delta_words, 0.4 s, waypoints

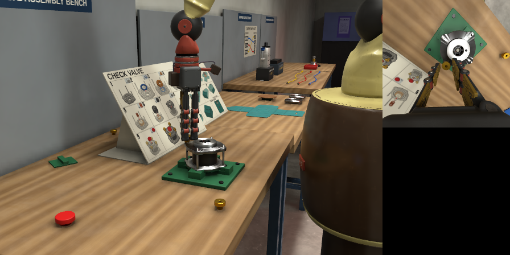R -13 272 981, 0 100 0, 32 1 -95, 34. Base. Camera 390, 0 26 97, 100 0 0

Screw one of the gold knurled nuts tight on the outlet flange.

R right 0 ccw 53 B500500500
